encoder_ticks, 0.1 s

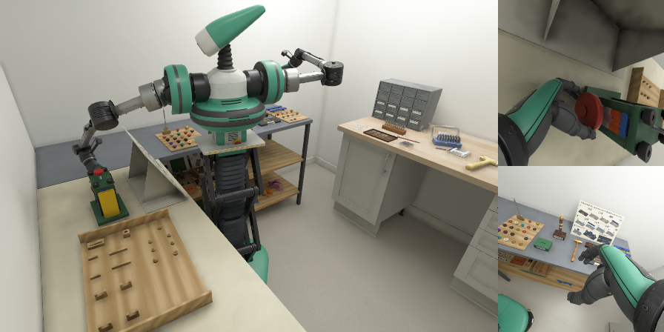R joints 73 109 -64 108 120 -61 -2, 370 -444 1242, -3 34 -94, 100 8 0, 72, tips 15 3 124, 24 91 126, 6 90 125, -10 41 66, -21 39 60. L joints 17 75 -57 56 100 -98 -56, 93 574 921, -96 6 -28, -17 65 74, 76, tips 14 4 125, 22 -88 126, 6 -87 126, -10 -43 56, -22 -42 51. Torso joints 418. Base. Camera -1166 377 1631, 81 -34 -48, -38 -92 2
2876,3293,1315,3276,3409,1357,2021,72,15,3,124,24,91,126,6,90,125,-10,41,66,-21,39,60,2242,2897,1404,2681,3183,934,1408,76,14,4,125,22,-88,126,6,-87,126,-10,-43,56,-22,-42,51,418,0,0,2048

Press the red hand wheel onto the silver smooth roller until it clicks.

2876,3293,1315,3276,3410,1357,2021,73,15,3,124,24,91,126,7,91,125,-10,41,66,-21,39,59,2242,2889,1410,2655,3197,921,1366,62,16,-31,125,21,-70,125,5,-69,123,-11,-43,55,-22,-42,51,418,0,0,2048
